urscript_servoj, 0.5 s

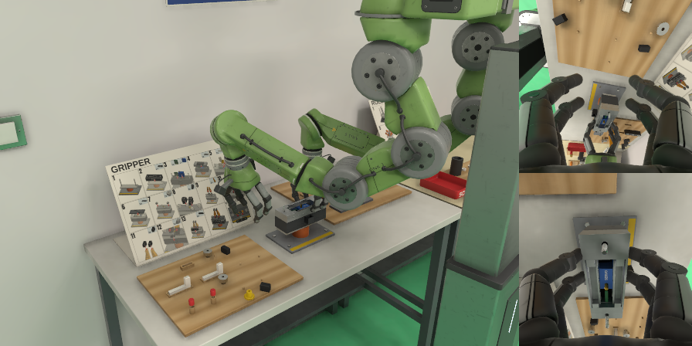R joints -26 -5 34 79 130 136 -17, 441 -17 108, 0 2 -100, -99 13 0, 52, tips 18 -34 146, 18 34 146, -18 34 146, -18 -34 146. L joints 19 -28 70 71 131 154 -72, 424 250 188, 3 -26 -97, 100 9 0, 59, tips 18 38 147, 18 -38 146, -18 -38 147, -18 37 146. Torso joints 814. Base. Camera -383 977 762, 67 -63 -40, -69 -72 -2
servoj([-0.4539, -0.0948, 0.5934, 1.3794, 2.2718, 2.3694, -0.2967]) # right
rq_move(150) # right
set_thumb([0.018, -0.034, 0.146]) # right
set_index([0.018, 0.034, 0.146]) # right
set_middle([-0.018, 0.034, 0.146]) # right
set_ring([-0.018, -0.034, 0.146]) # right
servoj([0.3331, -0.4908, 1.2147, 1.2374, 2.2924, 2.6793, -1.2633]) # left
rq_move(135) # left
set_thumb([0.018, 0.038, 0.147]) # left
set_index([0.018, -0.038, 0.146]) # left
set_middle([-0.018, -0.038, 0.147]) # left
set_ring([-0.018, 0.037, 0.146]) # left
set_torso([0.814])
set_base([0.000, 0.000, 0.0000])

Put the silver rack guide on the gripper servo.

servoj([-0.4510, -0.0956, 0.5900, 1.3828, 2.2792, 2.3627, -0.2938]) # right
rq_move(179) # right
set_thumb([0.018, -0.029, 0.145]) # right
set_index([0.018, 0.027, 0.145]) # right
set_middle([-0.018, 0.026, 0.145]) # right
set_ring([-0.018, -0.026, 0.145]) # right
servoj([0.3472, -0.4158, 1.0743, 1.2986, 2.3239, 2.6111, -1.0572]) # left
rq_move(161) # left
set_thumb([0.018, 0.029, 0.147]) # left
set_index([0.018, -0.030, 0.147]) # left
set_middle([-0.018, -0.030, 0.147]) # left
set_ring([-0.018, 0.030, 0.147]) # left
